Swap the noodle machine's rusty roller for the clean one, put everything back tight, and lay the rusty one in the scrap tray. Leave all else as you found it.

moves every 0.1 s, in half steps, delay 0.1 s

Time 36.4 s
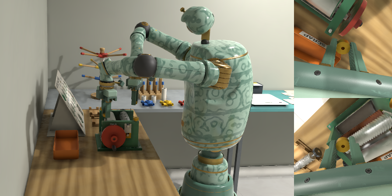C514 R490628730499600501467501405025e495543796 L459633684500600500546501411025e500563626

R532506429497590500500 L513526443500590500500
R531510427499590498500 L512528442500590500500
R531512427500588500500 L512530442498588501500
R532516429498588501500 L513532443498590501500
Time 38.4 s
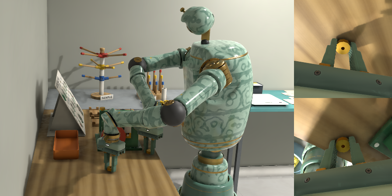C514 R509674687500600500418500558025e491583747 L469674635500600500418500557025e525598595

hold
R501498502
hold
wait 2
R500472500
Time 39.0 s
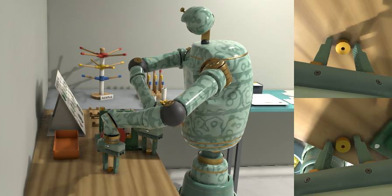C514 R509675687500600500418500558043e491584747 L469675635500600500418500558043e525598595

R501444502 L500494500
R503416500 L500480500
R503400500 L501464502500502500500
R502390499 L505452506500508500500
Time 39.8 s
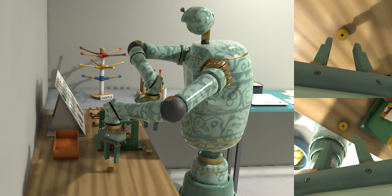C514 R509643687499600500419500558043e489562752 L470663638500600500428500569043e525593593

R459458535500556500500 L521456559500570500500
R444470549499576498500 L522460561500572500500
R436478555499586498500 L521464559500570500500
R433486557502588499500 L521466559499570498500
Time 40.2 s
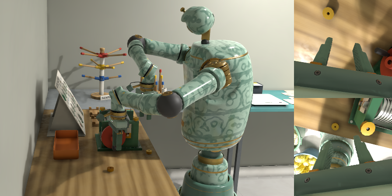C514 R501633694499600499445500584043e488557762 L475653651499600500471500596043e521590596

R433488557502590499500 L521466559500570500500
R434492559500590500500 L521468559500570500500
R434494556500588500500 L524470559500570500500
R433494557501588502500 L524470559500570500500
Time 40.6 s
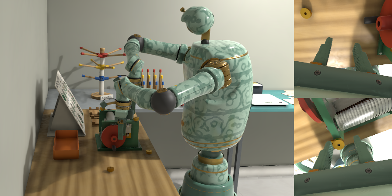C514 R487631706500600500509500600043e487558777 L479646663500600500523500597043e516589601

R433496557501588502500 L523472558500570500500
R433496557500590500500 L521472559500570500500
R434498556500590500500 L521472559500570500500
R434498556500590500500 L521472559500570500500
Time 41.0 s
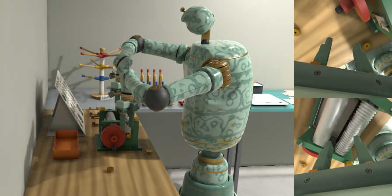C514 R472630718500600500568500573043e488561787 L483640675499600500569500573043e510588608

R434498556500588500500 L523474558500570500500
R434498556501588502500 L523476558500570500500
R439500555501584502500 L523476558500568500500
R450500544500568500500 L522476556500566500500
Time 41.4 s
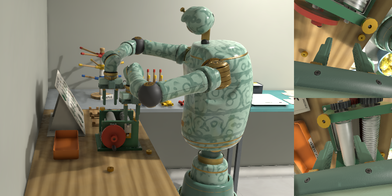C514 R458630730500600500599500516043e489563794 L488635688499600500596500529043e504587618

R465500530500548500500 L521478552500560500500
R482498513501524502500 L517484540500548500500
R495498504 L512490526500532500500
L507494512500516500500
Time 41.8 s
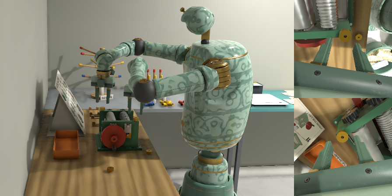C514 R450630737500600500598500478043e490565796 L492631699500600500599500485043e500586628

hold
hold
L500500500
R500502500 L500502500
R500514500 L500514500
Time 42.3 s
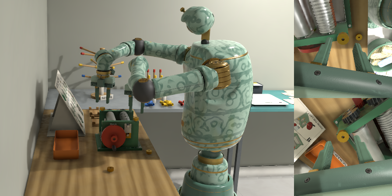C514 R450630737500600501598500478043e490565796 L492630700500600500598500478043e499586629

R500528500 L502528499
R502534499 L502534499e508536501
R502532499 L500532500
R503528500498500501500 L500526500
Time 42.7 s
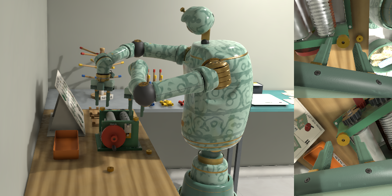C514 R449635737500600501598500478043e489568796 L492635700500600500598500478043e500591629

R501520502 L502520499
R501510502 L502512499
hold
R502500499
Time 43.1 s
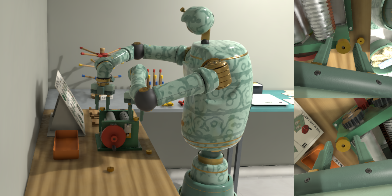C514 R449640737499600500598500478043e489571796 L492639700500600500598500478043e502595629

R502500499500500500471 L501498502500500500471
hold
hold
hold
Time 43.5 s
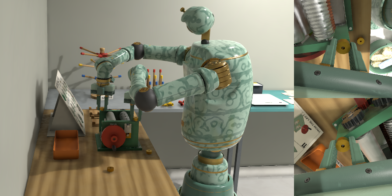C514 R450640737499600500598500478025e489571796 L492640700500600500598500478025e502595629

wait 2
R500498500500492500500 L500500500500492500500
R500498500500478500500 L500500500500478500500
R500498500500446500500 L500500500500442500500
R500498500502416499500 L500500500500410500500
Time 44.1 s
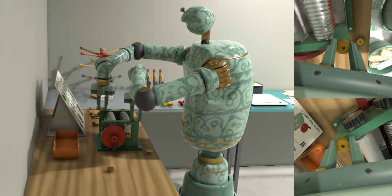C514 R450640737500600500599500485025e489570796 L492640700500600500599500485025e501595629

R500498500503402500500 L500500500500394500500
R500498500501402502500 L500500500500392500500e493472498
R500498500501402502500e499480496 L498500501502392499500
R500498500501400502500 L498498501502392499500
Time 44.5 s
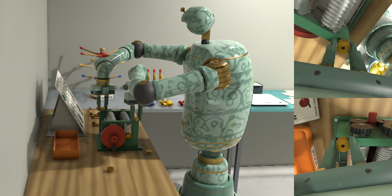C514 R450640737500600500587500549025e489568795 L492640700500600500584500554025e500588629

R500498500501400502500 L498498501503392500500
R500498500501400502500 L498498501501392502500
R500498500501400502500 L498498501502392499500
R500498500501400502500 L498498501503392500500
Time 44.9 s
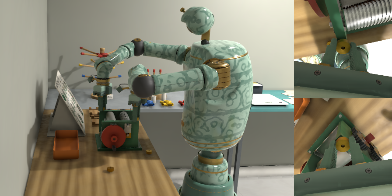C514 R450640737501600500532500595025e489565794 L493640700500600500521500598025e499581628

R500498500501402502500 L498498501501392502500
R500498500501402502500 L498498501501392502500
R500498500501400502500 L498498501501392502500e500474503
R500498500500400503500 L498498501501392502500
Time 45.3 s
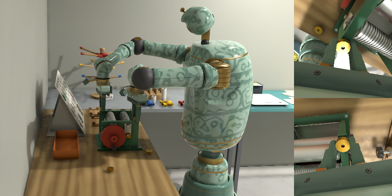C514 R450640737501600500461500592025e489563794 L493640700500600500444500583025e498574629

R499498498500400503500 L498498501501392502500
R499498498500400503500 L500498500501392502500
R500498500501400502500 L500498500501392502500
R500498500500402503500 L500498500501392502500
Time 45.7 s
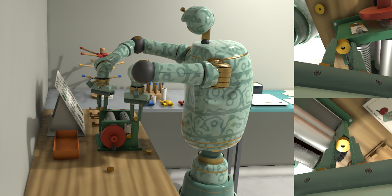C514 R450640737501600500409501542025e489562793 L492639700500600500402500518025e498567630

R500498500500402503500 L500498500501392502500
R500498500500400503500 L500498500501392502500
R499498498500400503500 L500498500501394502500
R499498498500400503500 L500498500501392502500
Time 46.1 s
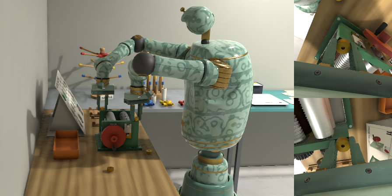C514 R450640737501600500404501471025e489560792 L492639700500600500418500443025e498560633

R500498500500402503500 L500498500501392502500
R500498500500402503500 L500498500501392502500
R500498500500400503500 L500498500501392502500
R500498500500400503500 L501498502501392502500
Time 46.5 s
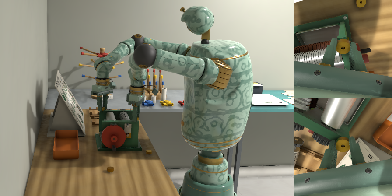C514 R450640737501600500448501415025e489559792 L492639700500600500483500401025e499553636

R500498500500400503500 L501498502501392502500
R500498500500406503500 L501498502501400502500
R500498500500442503500 L501498502501436502500
R500498500501478502500
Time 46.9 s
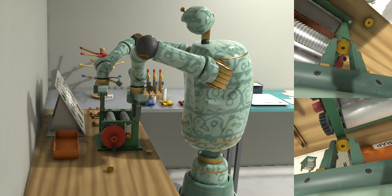C514 R450640737500600500517500402025e489558791 L492639700500600499557499418025e500545640

hold
hold
hold
hold
R500498500500510500511 L500498503501510502511
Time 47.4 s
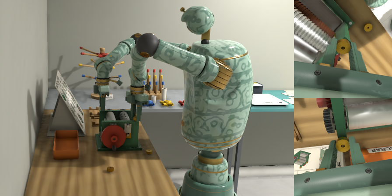C514 R450640737500600500527500404025e489558791 L492639700500600499566499425025e501544641

R500498500500524500500 L500498503501524502500
R501498502500560500500 L500500500501554502500
R503500500500592500500 L502500499500580500500
R502500499500608500500 L502500499500594500500
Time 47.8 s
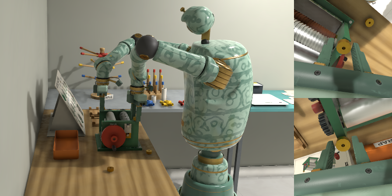C514 R449639737500600500496500400036e489559792 L492639700500600500543500410036e500546640

R500500500500614500500 L500498500498596501500
R500498500500616500500 L500500500498596501500e493538478
R503498500498614501500 L501500502500596500500
R502500499498612501500 L502500499500596500500
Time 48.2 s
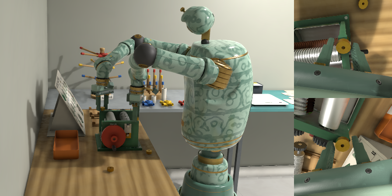C514 R449639737500600500423500436036e489560792 L492639700500600500474500404036e499553635

R502500499500612500500e500502500 L500498500498596501500
R501498502499614498500 L503500500498598501500
R501498502500614500500 L503500500500596500500
R501500502500612500500 L500500500500596500500
